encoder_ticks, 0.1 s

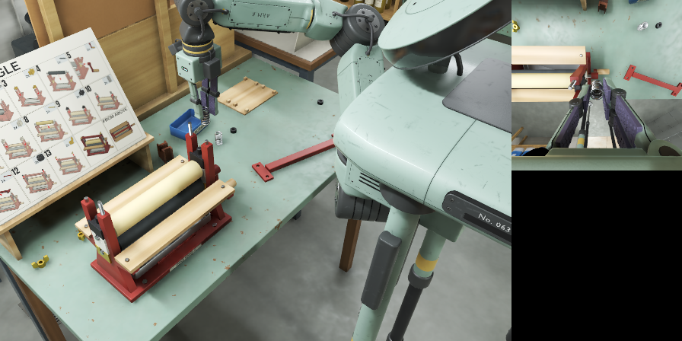R joints 56 117 -66 105 -57 104 59, 632 35 286, 0 -1 -100, 0 -100 1, 21. Torso joints 618. Base. Camera -56 650 928, 48 -56 -67, -76 -65 0
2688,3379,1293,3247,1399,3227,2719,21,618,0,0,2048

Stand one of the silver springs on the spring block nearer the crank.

2644,3401,1319,3234,1431,3245,2772,15,619,0,0,2048
